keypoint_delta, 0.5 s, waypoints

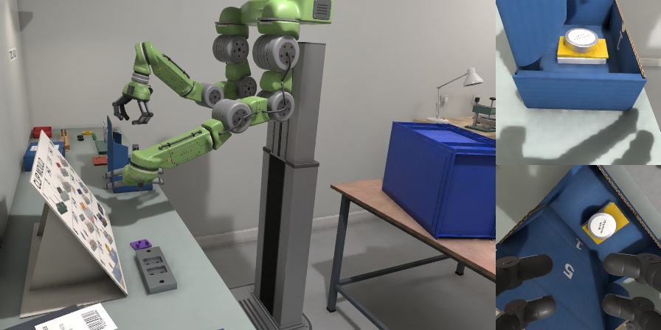R -411 290 1396, -24 97 -9, 93 20 -31, 36, tips 19 -26 131, 18 26 131, -18 27 131, -18 -26 131. L -354 448 1231, -35 48 81, 92 0 40, 126, tips 18 90 136, 18 -89 138, -18 -89 137, -18 89 137. Base. Camera 505, 2 29 96, 100 -5 0

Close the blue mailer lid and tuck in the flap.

R453461458501495460487501528t500502500i500496499m500496499r500504499 L484520534500500500500500500t500496503i500503501m500503502r500498501 B500499500
